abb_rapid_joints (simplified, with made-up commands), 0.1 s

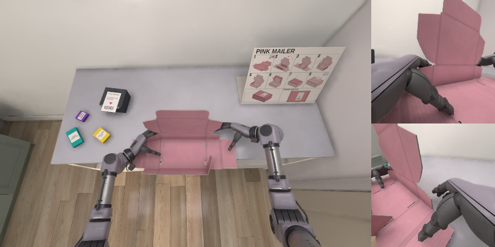R joints 4 17 91 66 -77 -13, 435 -199 824, -33 60 -73, 90 43 -5, 96, tips 15 -12 123, 26 105 125, 5 106 125, -16 106 122, -39 101 104. L joints -8 12 90 93 -47 -42, 431 128 809, 13 -81 -56, -91 13 -40, 96, tips 27 12 123, 25 -99 126, 5 -106 125, -16 -107 122, -40 -102 103. Torso joints 597. Base. Camera 217 -2 1605, 36 -1 -93, -3 -100 0
T_ROB_R: MoveAbsJ [3.7,16.7,91.0,65.6,-76.5,-13.2], v10, fine, tool0;
T_ROB_R: g_MoveTo 96.0;
T_ROB_R: Set_thumb [14.9,-11.9,123.1];
T_ROB_R: Set_index [25.9,105.0,124.6];
T_ROB_R: Set_middle [5.0,106.4,125.3];
T_ROB_R: Set_ring [-16.1,106.3,121.7];
T_ROB_R: Set_little [-39.4,100.6,104.0];
T_ROB_L: MoveAbsJ [-8.3,11.5,89.9,92.5,-47.4,-42.2], v10, fine, tool0;
T_ROB_L: g_MoveTo 96.0;
T_ROB_L: Set_thumb [26.9,12.2,123.1];
T_ROB_L: Set_index [25.3,-98.8,125.6];
T_ROB_L: Set_middle [5.0,-106.1,125.4];
T_ROB_L: Set_ring [-16.1,-106.5,121.7];
T_ROB_L: Set_little [-39.8,-102.2,103.1];
Set_torso [597.5];
Set_base [0.0,0.0,0.0];

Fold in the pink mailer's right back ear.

T_ROB_R: MoveAbsJ [1.6,17.8,93.0,67.2,-76.4,-15.0], v100, fine, tool0;
T_ROB_R: Set_thumb [15.6,-12.6,122.5];
T_ROB_R: Set_index [25.6,105.2,124.4];
T_ROB_R: Set_ring [-16.1,106.2,121.8];
T_ROB_R: Set_little [-40.0,101.7,103.3];
T_ROB_L: MoveAbsJ [-8.8,11.7,87.4,96.6,-47.4,-49.8], v200, fine, tool0;
T_ROB_L: Set_thumb [2.9,23.3,116.1];
T_ROB_L: Set_index [24.3,-92.7,127.6];
T_ROB_L: Set_middle [5.0,-104.1,125.4];
T_ROB_L: Set_ring [-16.1,-103.5,121.7];
T_ROB_L: Set_little [-39.8,-100.2,104.1];
Set_torso [596.4];
